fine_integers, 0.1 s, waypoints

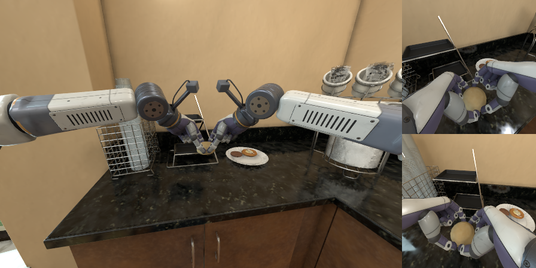R 567 96 1060, -12 54 -83, 97 22 0, 34, tips 15 12 125, 15 79 125, 6 44 67, -10 42 59, -21 41 54. L 559 121 1059, 13 -55 -83, -97 -23 0, 35, tips 15 -12 124, 15 -81 125, 6 -44 68, -10 -41 61, -21 -40 55. Base. Head 14 17. Camera 141 23 1231, 93 23 -29, 24 -97 0
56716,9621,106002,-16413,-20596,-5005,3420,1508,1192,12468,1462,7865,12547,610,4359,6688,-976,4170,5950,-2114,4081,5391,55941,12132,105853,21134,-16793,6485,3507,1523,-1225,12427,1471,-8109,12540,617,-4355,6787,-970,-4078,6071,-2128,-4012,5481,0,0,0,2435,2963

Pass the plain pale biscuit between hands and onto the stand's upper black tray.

56750,9606,106059,-16464,-20503,-5043,3255,1506,1187,12469,1461,7865,12548,610,4457,6609,-1001,4130,5868,-2101,3987,5359,55850,12189,105866,21116,-16946,6384,1988,1580,-1667,12420,1573,-7523,12469,616,-4354,6732,-987,-4015,6103,-2095,-4021,5468,-59,-25,2,2432,2963
